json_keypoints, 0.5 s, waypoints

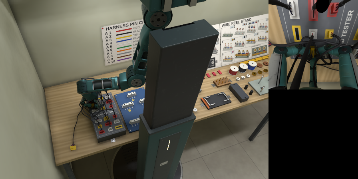R 237 273 832, -1 -1 -100, -85 52 1, 20, tips 0 -18 136, 16 9 137, -16 10 137. Base. Camera -630 386 1924, 61 -26 -75, -38 -93 2
{"arm": {"points": [239.0, 273.2, 952.3, 254.5, 262.0, 832.1, 220.0, 283.2, 832.5], "thumb": [0.0, -18.3, 135.9], "index": [15.8, 9.1, 136.7], "middle": [-16.5, 9.5, 137.0]}, "base": [0.0, 0.0, 0.000]}

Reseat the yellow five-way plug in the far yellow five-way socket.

{"arm": {"points": [237.2, 274.2, 956.6, 256.9, 262.3, 837.2, 221.9, 282.4, 836.2], "thumb": [0.0, -19.7, 136.6], "index": [16.0, 9.4, 136.8], "middle": [-15.6, 9.0, 136.5]}}
